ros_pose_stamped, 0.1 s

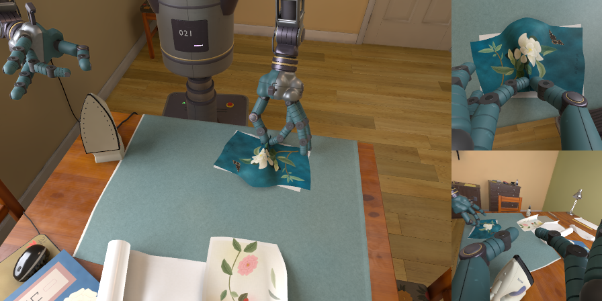R 669 -252 337, 56 83 -7, 82 -54 19, 36, tips 0 -34 231, 37 161 210, 0 31 234, -37 161 210. L 621 340 49, 49 -10 -86, -34 -94 -9, 0, tips 0 22 232, 37 -125 232, 0 -6 234, -37 -124 232. Camera 1454 241 859, -69 -5 -73, -7 100 0
right_pose: {position: {x: 0.6687, y: -0.2519, z: 0.3374}, orientation: {x: -0.609, y: -0.405, z: -0.630, w: 0.261}}
right_gripper: {position: 0.0364}
right_thumb: {thumb_x: 0.0000, thumb_y: -0.0336, thumb_z: 0.2315}
right_index: {index_x: 0.0368, index_y: 0.1608, index_z: 0.2097}
right_middle: {middle_x: 0.0000, middle_y: 0.0310, middle_z: 0.2343}
right_ring: {ring_x: -0.0368, ring_y: 0.1608, ring_z: 0.2097}
left_pose: {position: {x: 0.6214, y: 0.3400, z: 0.0495}, orientation: {x: 0.949, y: -0.180, z: 0.260, w: 0.002}}
left_gripper: {position: 0.0000}
left_thumb: {thumb_x: 0.0000, thumb_y: 0.0218, thumb_z: 0.2316}
left_index: {index_x: 0.0368, index_y: -0.1246, index_z: 0.2318}
left_middle: {middle_x: 0.0000, middle_y: -0.0058, middle_z: 0.2335}
left_ring: {ring_x: -0.0368, ring_y: -0.1242, ring_z: 0.2324}

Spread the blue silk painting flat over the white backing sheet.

right_pose: {position: {x: 0.6689, y: -0.2516, z: 0.3374}, orientation: {x: -0.609, y: -0.405, z: -0.630, w: 0.260}}
right_gripper: {position: 0.0369}
right_thumb: {thumb_x: 0.0000, thumb_y: -0.0335, thumb_z: 0.2316}
right_index: {index_x: 0.0369, index_y: 0.1658, index_z: 0.2047}
right_middle: {middle_x: 0.0000, middle_y: 0.0315, middle_z: 0.2344}
right_ring: {ring_x: -0.0369, ring_y: 0.1658, ring_z: 0.2047}
left_pose: {position: {x: 0.6213, y: 0.3394, z: 0.0482}, orientation: {x: 0.949, y: -0.180, z: 0.260, w: 0.002}}
left_thumb: {thumb_x: 0.0000, thumb_y: 0.0138, thumb_z: 0.2276}
left_index: {index_x: 0.0369, index_y: -0.1316, index_z: 0.2288}
left_middle: {middle_x: 0.0000, middle_y: 0.0037, middle_z: 0.2275}
left_ring: {ring_x: -0.0369, ring_y: -0.1317, ring_z: 0.2284}
